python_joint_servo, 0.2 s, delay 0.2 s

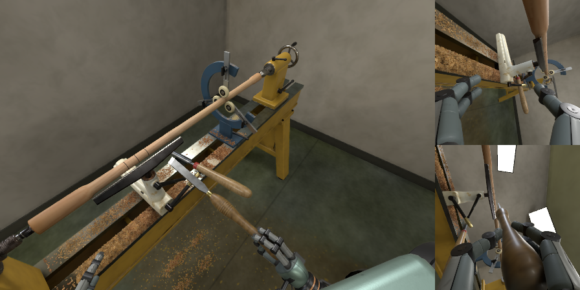R joints -50 15 107 -19 57 28, 288 -188 1094, 81 50 30, -24 -19 95, 13, tips 0 -15 143, 12 14 146, -12 15 146. L joints -54 32 127 -126 -1 -61, 350 248 1048, 89 -31 -33, 13 -52 84, 89, tips 0 54 146, 12 -52 147, -12 -52 147. Torso joints 897. Base. Head -17 46. Camera 127 -24 1660, 67 -20 -72, -29 -96 0
right.servo_j([-0.871, 0.265, 1.859, -0.328, 0.998, 0.494])
right.gripper.move(0.013)
right.move_thumb(0.000, -0.015, 0.143)
right.move_index(0.012, 0.014, 0.146)
right.move_middle(-0.012, 0.015, 0.146)
left.servo_j([-0.940, 0.560, 2.212, -2.200, -0.024, -1.061])
left.gripper.move(0.089)
left.move_thumb(0.000, 0.054, 0.146)
left.move_index(0.012, -0.052, 0.147)
left.move_middle(-0.012, -0.052, 0.147)
torso.move(0.897)
base.move(0.000, 0.000, 0.000)
head.move(-0.299, 0.801)

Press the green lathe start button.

right.servo_j([-0.880, 0.147, 1.962, -0.569, 1.008, 0.651])
right.gripper.move(0.000)
right.move_thumb(0.000, 0.002, 0.137)
right.move_index(0.012, -0.006, 0.136)
right.move_middle(-0.012, -0.006, 0.136)
left.servo_j([-1.042, 0.399, 2.107, -2.220, -0.349, -1.132])
left.move_thumb(0.000, 0.054, 0.145)
left.move_index(0.012, -0.053, 0.146)
left.move_middle(-0.012, -0.053, 0.146)
